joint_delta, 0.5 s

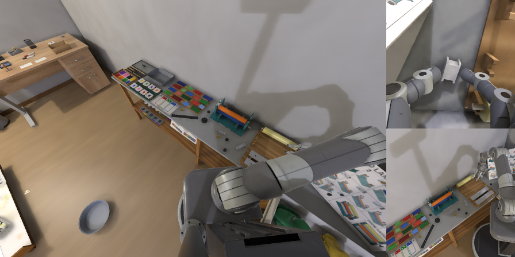R joints 80 67 9 67 -22 57 -138, 246 -649 29, 4 5 -100, 63 77 6, 32, tips 0 -28 176, 30 123 158, 0 27 178, -30 125 157. Torso joints 847. Base. Camera 9 150 897, 54 -4 -84, -8 -100 0

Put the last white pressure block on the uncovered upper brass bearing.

R500505500499501494502494t500504500i500502498m500495500r500500500 B500500500
